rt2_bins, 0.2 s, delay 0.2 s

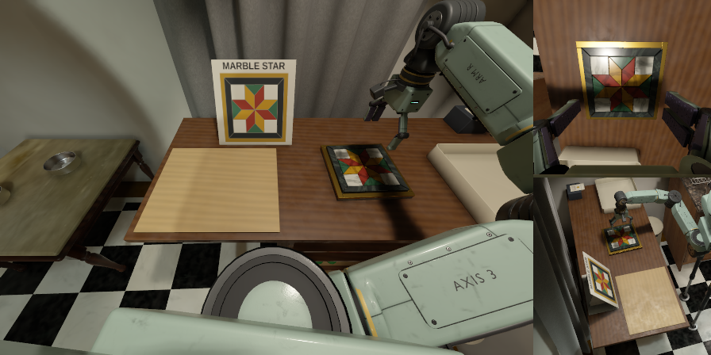R 683 -280 972, 0 0 -100, 99 14 0, 120. Base. Camera 231 7 1303, 61 6 -79, 10 -100 0

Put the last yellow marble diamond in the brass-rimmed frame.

1 128 128 128 128 128 128 1 128 128 128
